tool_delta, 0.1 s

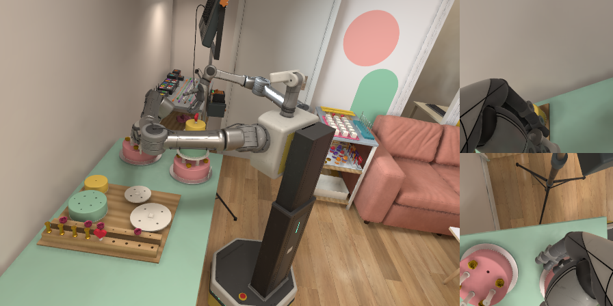R -161 688 1721, -69 41 -59, 31 91 27, 104, tips 9 -10 133, 25 112 135, 6 113 135, -11 113 131. L -351 797 1379, -4 100 -2, 95 4 32, 9, tips 16 -36 134, 26 -61 136, 7 -61 135, -11 -47 60. Base. Camera 1027, 7 50 86, 99 -15 0

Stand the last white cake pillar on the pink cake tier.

R500500500t500500500i500500500r500500500 L554515492500501508491t500487496i498508497m500505498r500501500 B500500500
